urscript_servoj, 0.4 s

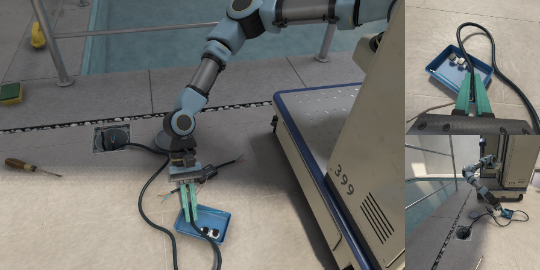R joints 44 103 63 89 -55 37 106, 686 14 24, -2 70 -71, 100 2 0, 8. Torso joints 58. Camera 732 448 759, -12 -70 -71, -99 17 0
servoj([0.7743, 1.8005, 1.0945, 1.5487, -0.9668, 0.6441, 1.8565])
rq_move(229)
set_torso([0.058])

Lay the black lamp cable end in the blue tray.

servoj([0.7883, 1.7973, 1.0874, 1.5587, -0.9655, 0.6376, 1.8565])
rq_move(255)
